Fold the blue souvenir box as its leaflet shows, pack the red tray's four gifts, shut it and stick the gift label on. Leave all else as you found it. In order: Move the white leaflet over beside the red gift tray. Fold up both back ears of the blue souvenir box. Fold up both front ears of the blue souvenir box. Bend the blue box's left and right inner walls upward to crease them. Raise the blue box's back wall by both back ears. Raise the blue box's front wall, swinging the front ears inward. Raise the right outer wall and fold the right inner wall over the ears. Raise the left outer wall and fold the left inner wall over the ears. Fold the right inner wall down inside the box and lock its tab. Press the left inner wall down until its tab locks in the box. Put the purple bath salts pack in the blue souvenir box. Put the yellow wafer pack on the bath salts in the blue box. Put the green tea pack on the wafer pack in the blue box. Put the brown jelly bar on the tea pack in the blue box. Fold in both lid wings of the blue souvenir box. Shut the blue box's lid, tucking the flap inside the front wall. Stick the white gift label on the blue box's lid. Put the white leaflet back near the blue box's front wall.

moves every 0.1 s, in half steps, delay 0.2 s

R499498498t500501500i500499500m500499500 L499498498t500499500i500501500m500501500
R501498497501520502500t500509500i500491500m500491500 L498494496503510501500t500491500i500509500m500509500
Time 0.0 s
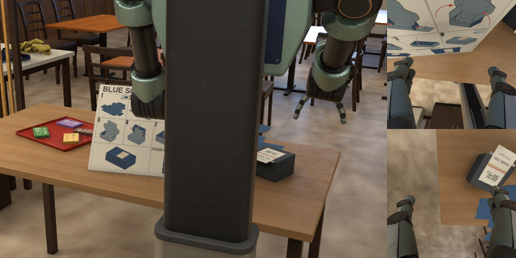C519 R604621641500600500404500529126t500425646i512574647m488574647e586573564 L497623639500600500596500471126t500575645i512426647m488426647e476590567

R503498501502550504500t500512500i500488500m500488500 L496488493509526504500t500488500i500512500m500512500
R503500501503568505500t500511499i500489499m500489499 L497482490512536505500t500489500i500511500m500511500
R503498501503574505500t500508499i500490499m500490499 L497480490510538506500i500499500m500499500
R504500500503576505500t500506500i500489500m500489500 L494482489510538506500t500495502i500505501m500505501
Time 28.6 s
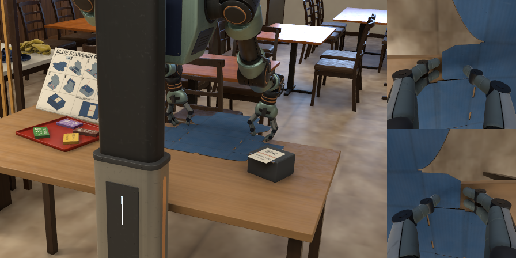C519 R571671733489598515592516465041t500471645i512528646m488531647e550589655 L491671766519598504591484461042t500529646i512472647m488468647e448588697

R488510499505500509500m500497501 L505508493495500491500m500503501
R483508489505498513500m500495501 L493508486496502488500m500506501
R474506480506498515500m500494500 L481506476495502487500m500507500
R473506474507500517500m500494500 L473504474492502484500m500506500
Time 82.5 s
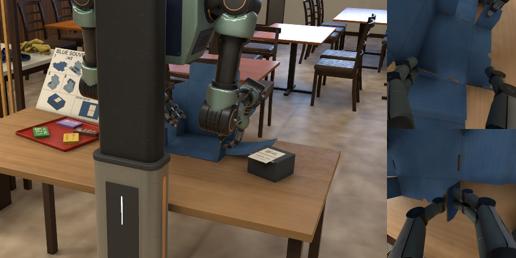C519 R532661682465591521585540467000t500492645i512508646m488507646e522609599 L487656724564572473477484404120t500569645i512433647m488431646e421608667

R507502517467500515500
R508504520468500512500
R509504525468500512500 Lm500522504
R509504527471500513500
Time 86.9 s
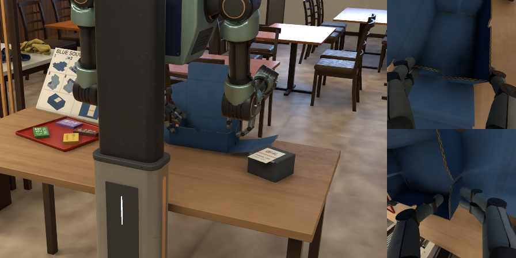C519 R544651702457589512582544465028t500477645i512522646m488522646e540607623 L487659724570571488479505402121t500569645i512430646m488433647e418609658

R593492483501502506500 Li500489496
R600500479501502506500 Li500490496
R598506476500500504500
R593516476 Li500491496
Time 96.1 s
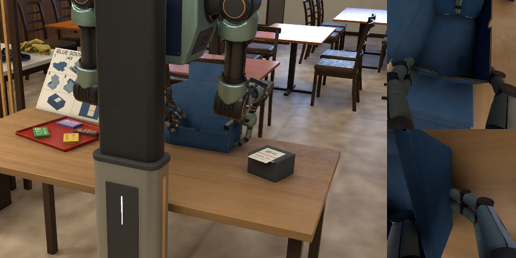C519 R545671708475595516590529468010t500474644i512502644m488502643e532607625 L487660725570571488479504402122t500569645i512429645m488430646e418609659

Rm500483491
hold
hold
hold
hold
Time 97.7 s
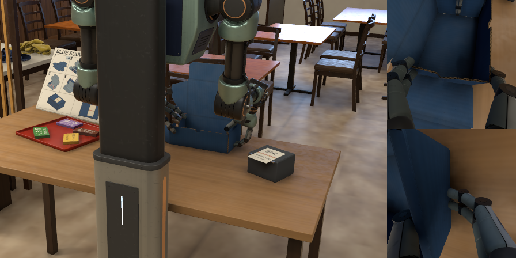C519 R545672708475596516590529468007t500476644i512500644m488500644e532607625 L487660725570571488479504402123t500569645i512429645m488430646e418609659

L495472496
Rm500486492 L498462496t500499500
Rt500522491i500483492m500484492 L498462496i500504501
R499498498 L498476496
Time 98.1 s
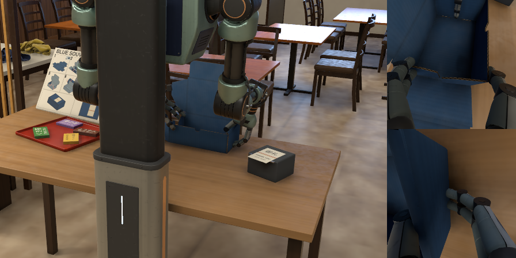C519 R544672709475595516590529468004t500477643i512498643m488498643e531607625 L486654725569571485479500402122t500569645i512431646m488429646e417609659

hold
Rt500523490i500482490m500484491 Lt500500501i500499500
Lm500501500
hold
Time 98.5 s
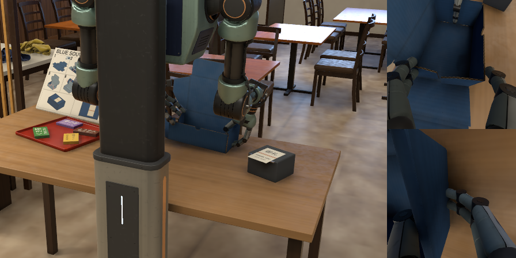C519 R544672709475595517590530468004t500476643i512497644m488497644e531607625 L486652725569571485478500402119t500568646i512432646m488432647e416609660

hold
R500498496 L501498497
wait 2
L499498498t500499499i500501500
R501502497 Lt500492501i500507502m500506502
R501506497 L499496498t500480503i500516503m500515503
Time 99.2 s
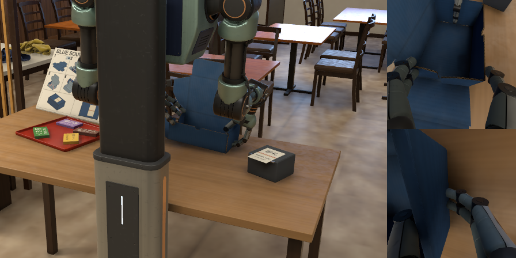C519 R544672709475595517590530468004t500476643i512497644m488497644e531607625 L486652725569571484478500402119t500568646i512432646m488432646e416609660

R501508497 L499492498t500469502i500524503m500524503
R500510496i500483490m500486492 L499488498t500469501i500523502m500523502
L495480503t500476498i500518500m500519500
L489474508t500481496i500514498m500516498
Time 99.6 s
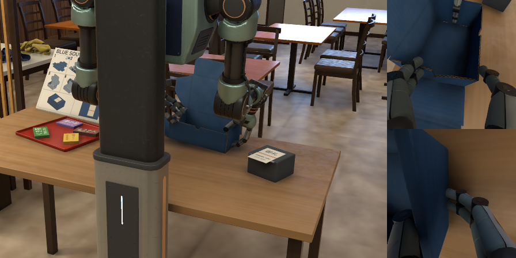C519 R544672709475595518590530468004t500476643i512497644m488496643e532607625 L486651724569571484478500402080t500548649i512450649m488450649e416609660

Rt500525490m500488493 L476472515498498501500t500479494i500512497m500521497
L463472519496494502500t500476492i500513495m500528494
L456476523489486506500t500474492i500513496m500532494
L457478522482478509500t500469489i500518494m500534492
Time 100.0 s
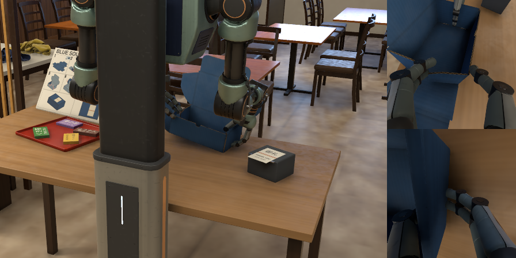C519 R544672709474595518589531467004t500475643i512497644m488495643e532607625 L482646726569571485479499402061t500539647i512469647m488452649e410608662

L459482521477472512500t500509503i500494502m500498501
L460486519473468514500
L466492513477472512500i500488503
L483496507
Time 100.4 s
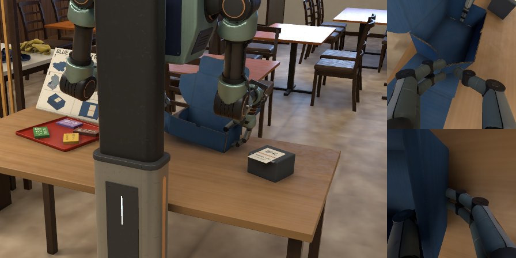C519 R544672709474595518590530468004t500475643i512497644m488495643e532607625 L473642731566574486497484401023t500519642i512478645m488479644e402605667

hold
hold
R502500499500500500500 Lt500501500
hold
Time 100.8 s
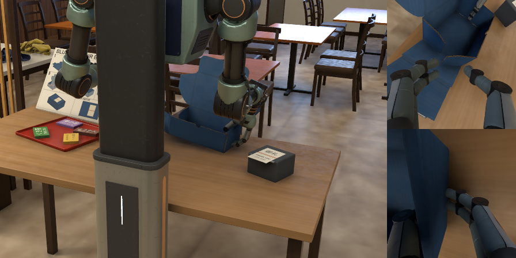C519 R544672709474595518590530468004t500475643i512497644m488495643e532607625 L469642733564575487507477403044t500531645i512470646m488470646e401605668

hold
hold
L499498498
hold
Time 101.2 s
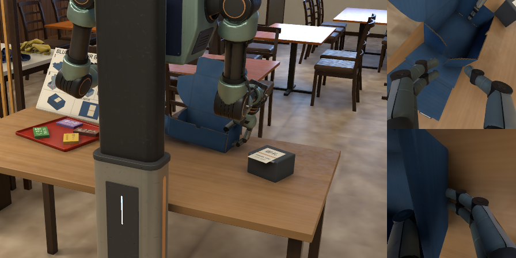C519 R544672709475595518590530468004t500476643i512497644m488496644e532607625 L469642733564575487507477403045t500532645i512470646m488470646e401605668

L502498499492488506500
L507498501483474516500
R501504497 L510498502477466521500
L510496502475462522500
R501506497 L508498503476462524500
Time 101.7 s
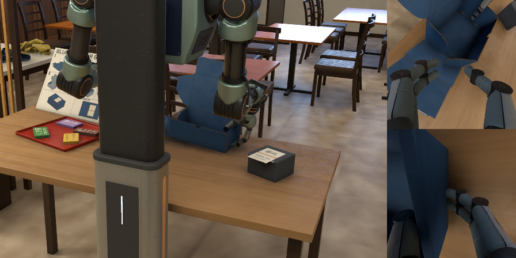C519 R544672709475595518590530468004t500476643i512497644m488496644e532607625 L470642733560579488521470407045t500532645i512470646m488470646e404606668

L508498503476464524500
R499508498 L508498503477464521500
R499510498 L508498503477464521500
L508498503475464522500
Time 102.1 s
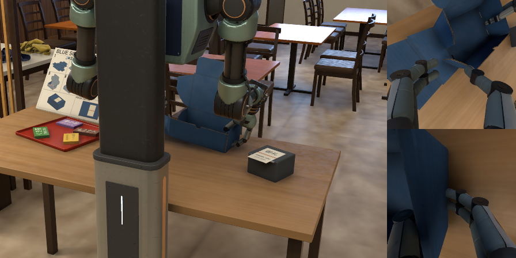C519 R544672709475595518590530468004t500476643i512497644m488496644e532607625 L471642734549586488551461424045t500532645i512470646m488470646e413607670

R501510497m500488494 L509498504475462522500
R501512497 L509500504476464524500
L508500503476466524500
R501514497 L506498503483474516500
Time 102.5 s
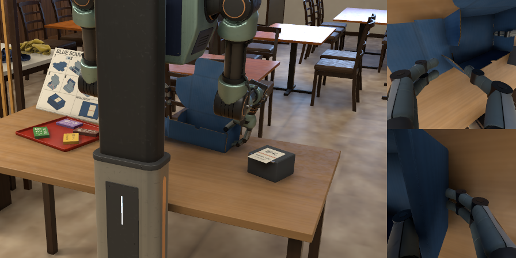C519 R544672709475595518590530468004t500476643i512497644m488496644e532607625 L473642735538591484576459449045t500532645i512470646m488470646e422606673

L503498501
Rm500485490
L500500500500500500500
hold
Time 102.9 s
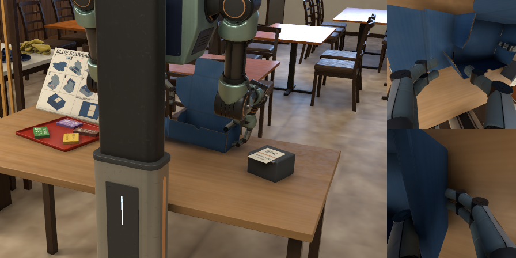C519 R544672710474595518590531468003t500475643i512497644m488496644e532607625 L473642735533593481586462465045t500532645i512470646m488470646e425605675

hold
R499512494497500499500 L504504498
R497512495495500496500m500486492 L505514497501500502500
R497512495496500493500 L507520496502500504500
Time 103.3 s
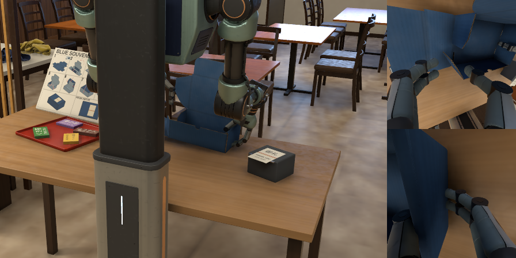C519 R544673710475595518590530468003t500475643i512496644m488495643e532607625 L473642735533593481586462465045t500532645i512470646m488470646e426605675

R497510495496500493500 L507522496
R499512494495500494500 L505522497503500501500
R499512494495500494500 L505520497503500501500
R499512494496500493500 L505520497504500503500
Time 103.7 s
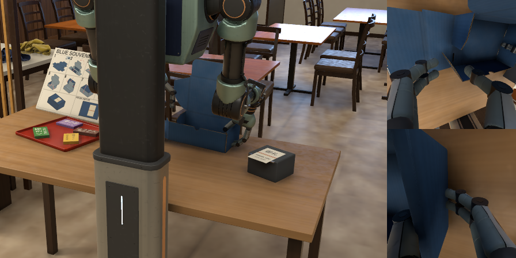C519 R544672710478596517591526467003t500475643i512496644m488495643e530607626 L475647735531593481586464464045t500532645i512470646m488470646e427606673

R499512494495500496500 L507520496
L505514497
hold
hold
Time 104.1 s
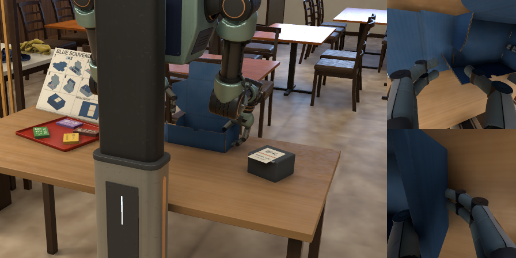C519 R544672710482597515592522467003t500475643i512496644m488495643e528607627 L476652734530594483587466464045t500532645i512470646m488470646e429606671

L502498499
hold
L504514495
L506534490498498501500
L510542485
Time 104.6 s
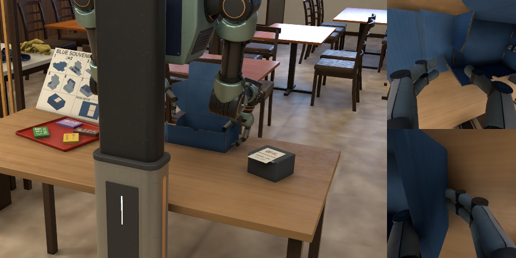C519 R544672710482597515592522467003t500475643i512496644m488495643e528607627 L476653734530594483587466464045t500532645i512470646m488470646e429606671

L513540486
L519528485
L530510484
L537500485499498498500
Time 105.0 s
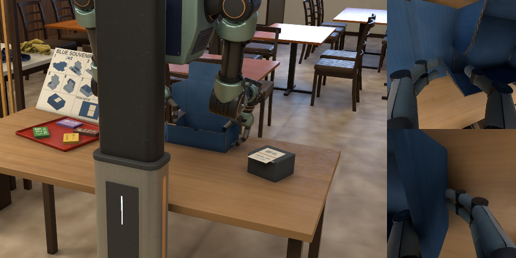C519 R544672710482597515592522467003t500475643i512496644m488495643e528607627 L479661731530594483587466465045t500532645i512470646m488470646e431607668

L540496486498498496500
L538496487497500490500
L537496489494500485500
L536496486492498481500
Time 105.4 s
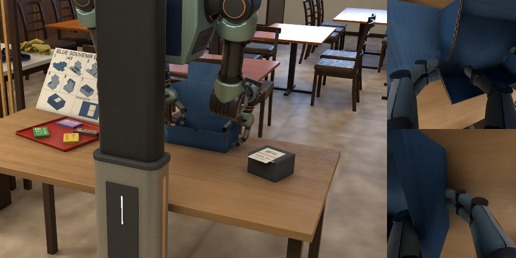C519 R544672710482597515592522467003t500475643i512496644m488496643e528607627 L487661729534592482586462466045t500532645i512469646m488469646e436607666

L535494484492498480500
L531496477491500482500
L529496474489500483500i500502500
L522496468488498486500i500501500
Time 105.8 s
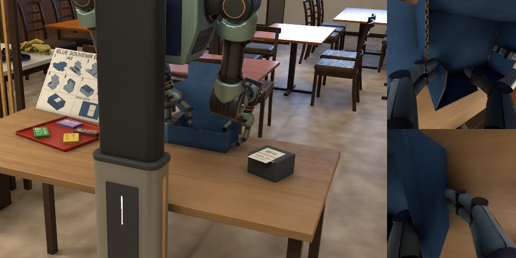C519 R544672710482597515592522467003t500475643i512496644m488496643e528607627 L494660725546586476580449469046t500532645i512469646m488469646e437607666

L513498464489498488500
L507498467491500491500
L502498478494500497500m500501500
L499500498499500503500
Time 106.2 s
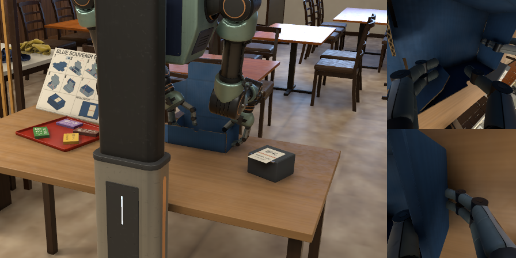C519 R544672710482597515592522467003t500475643i512496644m488496643e528607627 L498660718553579470575440474045t500532645i512470646m488469646e436608662

L494502519505500506500
L486500534510502511500m500501500
L477500542515502515500
L469502539515502519500
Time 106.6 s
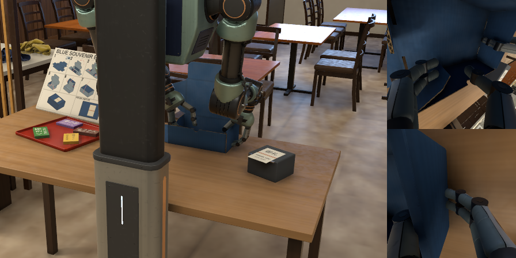C519 R544672710482597515592522467003t500475643i512496644m488496643e528607627 L497660721550582472578443472045t500532645i512470646m488470646e436607664

L463504537514500522500
L459502533514500522500
L455502526511502521500
L463478519507502514500i500499500m500499500
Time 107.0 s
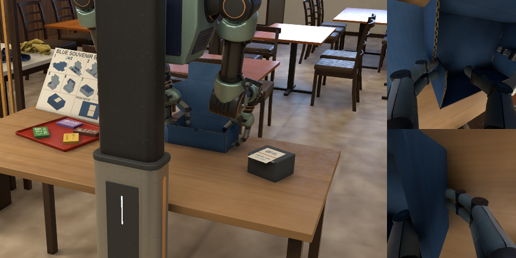C519 R544672710482597515592522467003t500475643i512496644m488495643e528607627 L487661730535592482586461466044t500532645i512470646m488470646e436606667

L476444515
L479428516
L474434518498500496500
L458442524496500493500
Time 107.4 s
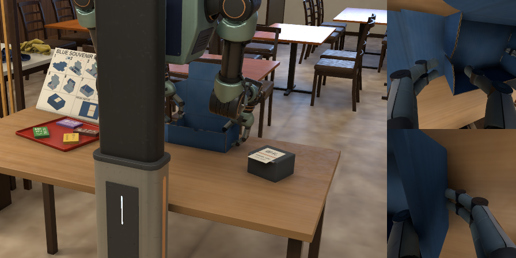C519 R544672710482597515592522467003t500475643i512496644m488495643e528607627 L482652733531594484587466465045t500532645i512469646m488469646e434606670

L443454530495500491500
L434472534494500489500
L431492532493498490500
L426506532493498490500
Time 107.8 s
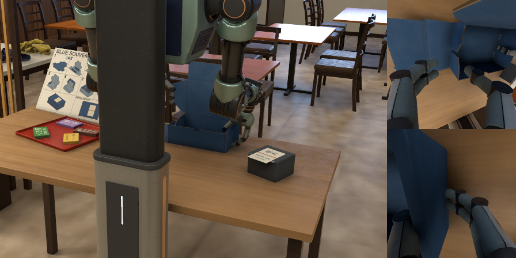C519 R544672710482597515592522467003t500475643i512496644m488495643e528607627 L471642740536591482585459466045t500532645i512469646m488469646e421604678

L428510531494500492500
L428520531495500491500
L430532530498500492500
L432542529496500493500
